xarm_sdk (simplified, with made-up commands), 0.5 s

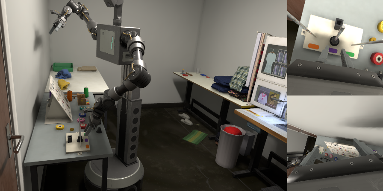R 426 -320 631, 62 29 -73, 12 -95 -28, 110. L 448 340 68, 44 -15 -89, -33 -95 0, 38. Base. Camera 976 1501 750, -61 -73 -31, -78 61 9
right.set_servo_cartesian([426.0, -319.8, 630.6, -158.8, -38.3, -6.6])
right.set_gripper_position(850)
left.set_servo_cartesian([448.5, 339.5, 68.2, -179.9, -27.7, -19.0])
left.set_gripper_position(292)
base.move(0.0, 0.0, 0.0)

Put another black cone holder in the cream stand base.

right.set_servo_cartesian([425.2, -320.1, 630.8, -158.8, -38.3, -6.6])
left.set_servo_cartesian([341.7, 287.8, 74.4, -180.1, -28.8, -11.1])
left.set_gripper_position(431)
base.move(0.3, 0.0, 0.0)
